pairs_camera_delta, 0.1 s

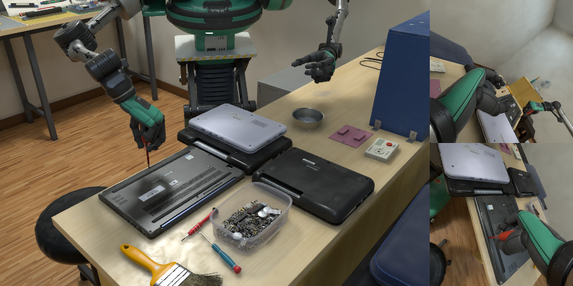R -170 4 966, -14 87 47, 99 14 3, 9, tips 15 32 124, 24 58 125, 6 56 125, -10 43 56, -22 42 51. L 247 -215 1085, -89 27 -38, -46 -42 78, 42, tips 15 -18 124, 23 -75 126, 6 -75 125, -10 -40 66, -21 -39 60. Base. Camera 584, -2 -86 -51

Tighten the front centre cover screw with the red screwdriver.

R: position x=-1 y=+2 z=+1 rotation rx=+0.7 ry=+11.0 rz=+6.9 grip=-9 thumb thumb_x=+1 thumb_y=+16 thumb_z=-5 index index_x=-3 index_y=-10 index_z=-4 middle middle_x=+0 middle_y=-4 middle_z=-2 ring ring_x=+0 ring_y=+0 ring_z=+0 little little_x=+0 little_y=+0 little_z=+0 | L: position x=+0 y=+0 z=+0 grip=+1 thumb thumb_x=+0 thumb_y=+0 thumb_z=+0 index index_x=+0 index_y=+0 index_z=+0 middle middle_x=+0 middle_y=+0 middle_z=+0 ring ring_x=+0 ring_y=+0 ring_z=+0 little little_x=+0 little_y=+0 little_z=+0 | base forward=+0 left=+0 turn_left=+0.0
